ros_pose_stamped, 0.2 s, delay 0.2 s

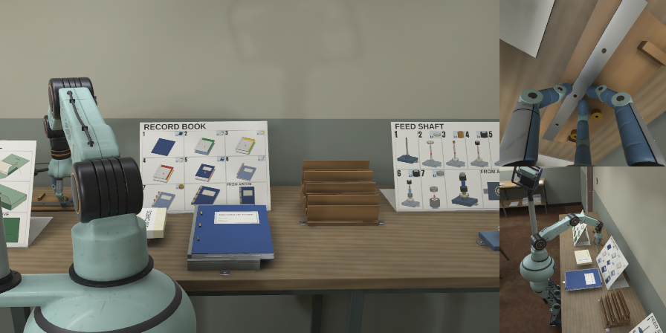R 599 290 23, 0 1 -100, 100 -3 0, 23, tips 0 -27 147, 13 8 147, -13 8 147. Base. Camera -915 -233 683, 94 -5 -34, -5 -100 1
pose: {position: {x: 0.5985, y: 0.2899, z: 0.0232}, orientation: {x: -0.717, y: -0.697, z: -0.002, w: 0.003}}
gripper: {position: 0.0226}
thumb: {thumb_x: 0.0000, thumb_y: -0.0269, thumb_z: 0.1466}
index: {index_x: 0.0132, index_y: 0.0078, index_z: 0.1472}
middle: {middle_x: -0.0134, middle_y: 0.0080, middle_z: 0.1470}
base: {forward: 0.0000, left: 0.0000, turn_left: 0.000}

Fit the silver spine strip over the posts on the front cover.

pose: {position: {x: 0.5978, y: 0.2892, z: 0.0212}, orientation: {x: -0.717, y: -0.697, z: -0.002, w: 0.003}}
gripper: {position: 0.0015}
thumb: {thumb_x: 0.0000, thumb_y: -0.0263, thumb_z: 0.1464}
index: {index_x: 0.0051, index_y: 0.0029, index_z: 0.1465}
middle: {middle_x: -0.0061, middle_y: 0.0031, middle_z: 0.1463}
base: {forward: 0.0000, left: -0.0002, turn_left: 0.000}
